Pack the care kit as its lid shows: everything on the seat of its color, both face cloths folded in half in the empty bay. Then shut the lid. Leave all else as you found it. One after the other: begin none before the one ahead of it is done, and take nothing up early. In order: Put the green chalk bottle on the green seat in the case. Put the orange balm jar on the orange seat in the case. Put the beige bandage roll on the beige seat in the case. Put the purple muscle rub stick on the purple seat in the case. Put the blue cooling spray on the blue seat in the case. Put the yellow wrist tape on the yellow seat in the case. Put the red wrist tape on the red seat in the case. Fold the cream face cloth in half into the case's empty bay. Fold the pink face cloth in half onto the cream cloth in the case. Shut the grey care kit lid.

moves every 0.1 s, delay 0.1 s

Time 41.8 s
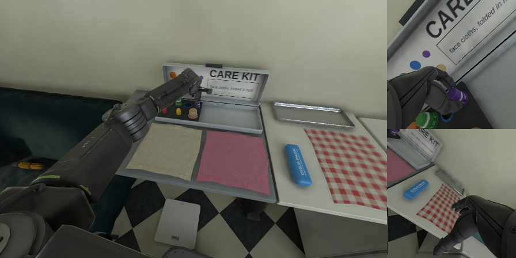C547 R626574272499600500527501596081t513490603i518589604m503590605r489590602l476588586e618562182 L503614410501600507483507402032t513483604i520439605m506438605r491466552l482466547e454571323 E516546

L486470489r500500502l500500502e473490502
L473475479t500505500i500495500m499495500l500500501e453495499
L459484469
L449493461
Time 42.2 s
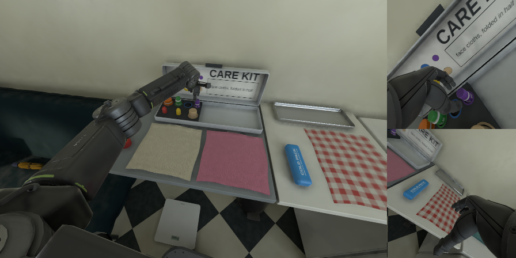C547 R626574272499600500527501596081t513490603i518589604m503590605r489590602l476588586e618562182 L501607409501600507483507402033t513483604i520438605m506438605r492466555l482467550e446568324 E516546

L444498457m500499500
L443499456
L443500455
L442500455
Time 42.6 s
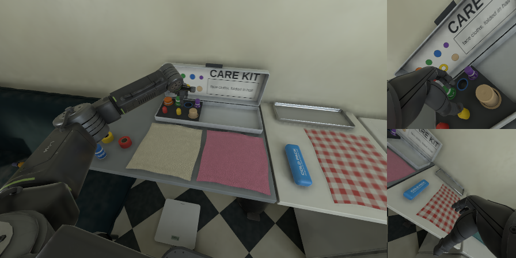C547 R626574272499600500527501596081t513490603i518589604m503590605r489590602l476588586e619562182 L485604395501600508483508402042t513488604i520434605m505433605r492466556l482467550e424570318 E516546

L442501455e439493464
L442500456e441488460
L443500456e444484456
L443500455
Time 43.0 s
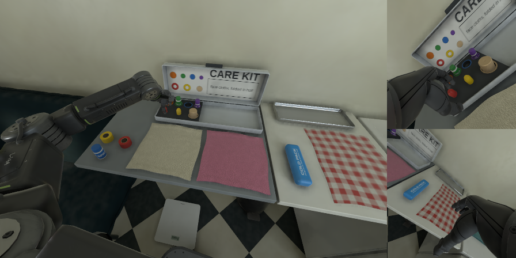C547 R626574272499600500527501596081t513490603i518589604m503590605r489590602l476588586e619562182 L467604382501600508483508402042t513488604i520434605m505433605r492466556l482467550e404569307 E516546

L443500455
L443501455
L443500456
L443500456
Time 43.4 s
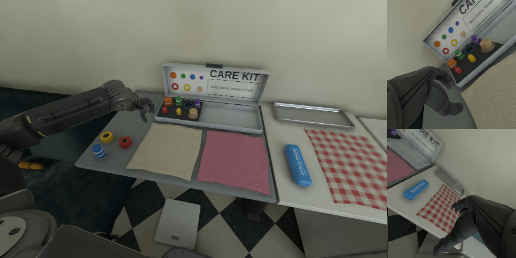C546 R626574272499600500527501596081t513490603i518589604m503590605r489590602l476588586e619562182 L449605368501600508483508402042t513488604i520434605m505433605r492466556l482467550e387563291 E516546

L443499456
L443500455
L443501455
L444503456e490462437
